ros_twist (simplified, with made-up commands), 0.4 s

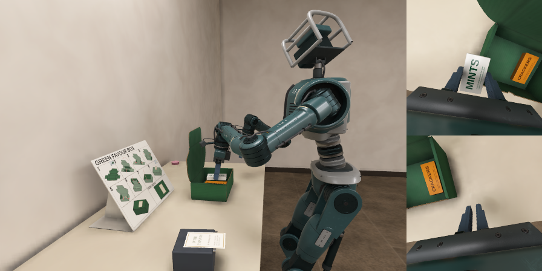R 382 -199 920, 28 0 -96, 1 -100 0, 10. L 455 140 913, 18 3 -98, 12 -99 -1, 49. Base. Camera 236 1190 1266, 25 -95 -16, -97 -25 -4

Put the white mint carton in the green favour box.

right_twist: {linear: {x: 0.000, y: 0.000, z: 0.000}, angular: {x: 0.00, y: 0.00, z: 0.00}}
right_gripper: {position: 0.010}
left_twist: {linear: {x: 0.100, y: -0.192, z: -0.005}, angular: {x: 0.00, y: 0.00, z: -0.16}}
left_gripper: {position: 0.046}
cmd_vel: {linear: {x: 0.000, y: 0.000}, angular: {z: 0.000}}
